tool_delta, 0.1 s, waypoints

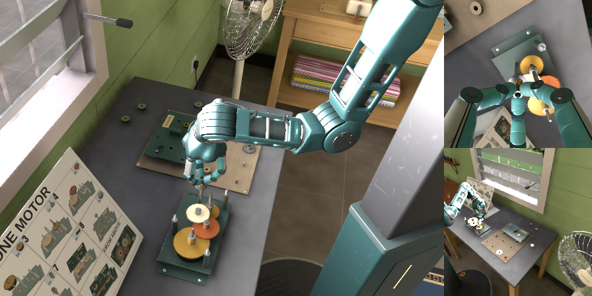R 20 751 666, 0 100 0, 31 0 -95, 7, tips 0 -12 151, 10 6 152, -10 6 151. Base. Camera 892, 6 70 71, 100 -9 0

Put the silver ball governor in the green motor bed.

R500496505500500501493t500508496i489493493m511493493 B500500500
